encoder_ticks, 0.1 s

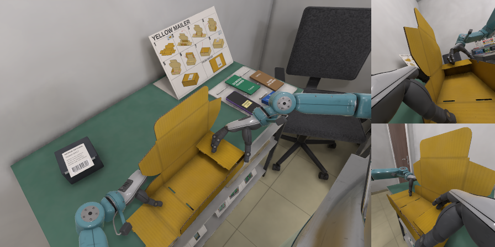R joints 13 63 -23 119 94 -41 7, 394 -188 885, -22 62 -75, 91 41 8, 90, tips 15 -6 124, 21 99 125, 4 99 125. L joints 40 18 -32 70 100 -65 -50, 498 28 837, -25 -63 -74, -47 74 -47, 93, tips 25 7 123, 21 -98 126, 4 -104 126. Torso joints 282. Base. Camera 179 178 1471, 52 -45 -73, -71 -71 -6
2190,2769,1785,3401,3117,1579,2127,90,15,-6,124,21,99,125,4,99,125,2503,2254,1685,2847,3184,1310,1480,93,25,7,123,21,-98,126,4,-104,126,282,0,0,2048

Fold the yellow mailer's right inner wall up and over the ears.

2387,2732,1694,3371,3060,1358,2200,88,14,-5,124,21,100,125,3,98,125,2490,2245,1691,2832,3194,1308,1436,78,10,5,123,23,-88,128,4,-104,125,282,0,0,2048
